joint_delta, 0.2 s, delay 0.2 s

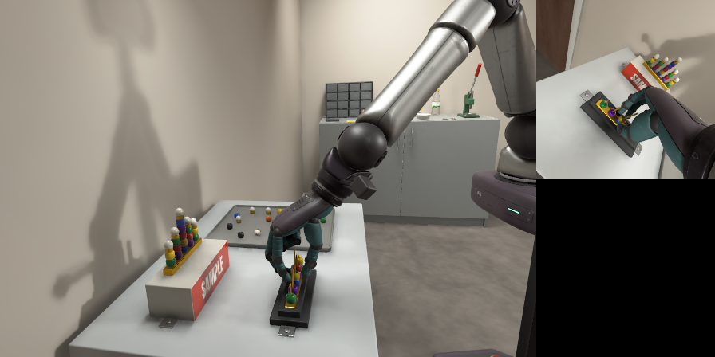R joints -26 42 -2 89 -42 19 61, 631 220 52, 0 0 -100, 100 0 0, 17, tips 14 31 124, 25 64 126, 6 63 125, -10 43 57, -22 42 51. Torso joints 633. Base. Camera 691 768 365, -3 -96 -26, -100 5 -5

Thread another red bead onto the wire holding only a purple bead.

R516477523496514527473502t501499500i499501499m500500500r500497508l500499506 B500500500
